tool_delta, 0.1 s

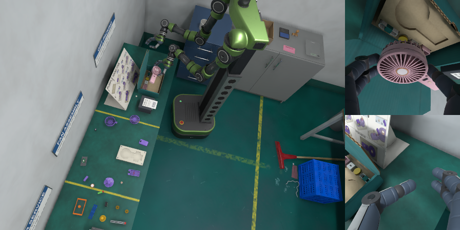R 46 1694 1475, -67 64 -38, -49 0 87, 28, tips 0 12 133, 12 57 147, -12 57 147. L 117 1715 1256, -64 76 -12, 32 12 -94, 74, tips 0 47 145, 12 -44 147, -12 -45 147. Base. Camera 2666, 13 89 43, 99 -14 0

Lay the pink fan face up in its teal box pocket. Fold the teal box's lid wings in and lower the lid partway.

R500500500500500500501t500501500i500500500m500500500 L520503522493518500485t500484498i500513499m500513499
